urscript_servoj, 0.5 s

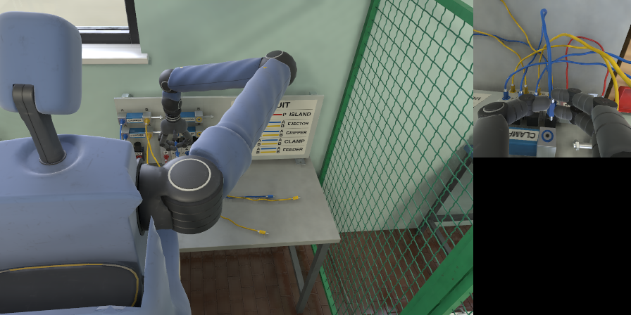R joints 94 33 -113 100 -66 -7 64, 794 -165 232, 12 0 -99, -4 100 0, 2, tips 0 -14 158, 15 7 161, -15 14 161. Torso joints 916. Base. Camera -428 -253 1289, 73 -11 -68, -11 -99 5
servoj([1.6444, 0.5827, -1.9663, 1.7494, -1.1588, -0.1190, 1.1125])
rq_move(251)
set_thumb([0.000, -0.014, 0.158])
set_index([0.015, 0.007, 0.161])
set_middle([-0.015, 0.014, 0.161])
set_torso([0.916])
set_base([0.000, 0.000, 0.0000])

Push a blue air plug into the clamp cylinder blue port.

servoj([1.6416, 0.5623, -1.9623, 1.6909, -1.1737, -0.0789, 1.0887])
rq_move(255)
set_thumb([0.000, 0.003, 0.147])
set_index([0.015, -0.010, 0.150])
set_middle([-0.015, -0.001, 0.152])
set_base([0.000, 0.000, -0.0002])
